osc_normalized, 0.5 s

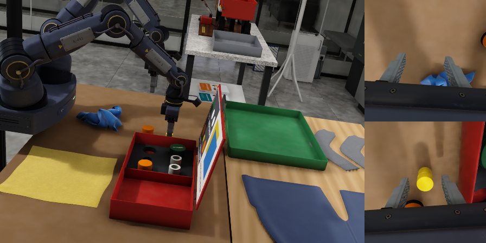R 574 4 869, 0 0 -100, -1 -100 0, 54. L 470 226 968, 0 0 -100, 0 -100 0, 65. Base. Camera 629 -1510 1573, -1 92 -39, 99 7 13

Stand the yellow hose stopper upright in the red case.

[-0.005, 0.002, -0.078, 0.000, 0.000, 0.000, 0.75, 0.000, 0.000, 0.000, 0.000, 0.000, 0.000, -0.18, 0.000, 0.000, 0.000]
